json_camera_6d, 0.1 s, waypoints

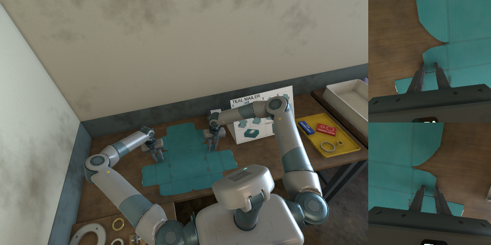R 183 168 1342, 1 71 70, 99 -12 11, 29. L -162 238 1328, 20 68 71, 97 -25 -2, 29. Base. Camera 1101, -11 -70 -71
{"right": {"position": [0.183, 0.168, 1.342], "rotation": [-0.163, -0.694, 0.701, 0.987, -0.122, 0.108], "gripper": 0.029}, "left": {"position": [-0.162, 0.238, 1.328], "rotation": [-0.163, -0.688, 0.707, 0.967, -0.254, -0.024], "gripper": 0.029}, "base": [0.000, 0.000, 0.000]}

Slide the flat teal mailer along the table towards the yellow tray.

{"right": {"position": [0.209, 0.165, 1.342], "rotation": [-0.139, -0.690, 0.711, 0.990, -0.105, 0.092], "gripper": 0.028}, "left": {"position": [-0.131, 0.235, 1.327], "rotation": [-0.127, -0.693, 0.709, 0.970, -0.235, -0.056], "gripper": 0.028}, "base": [0.000, 0.000, 0.000]}
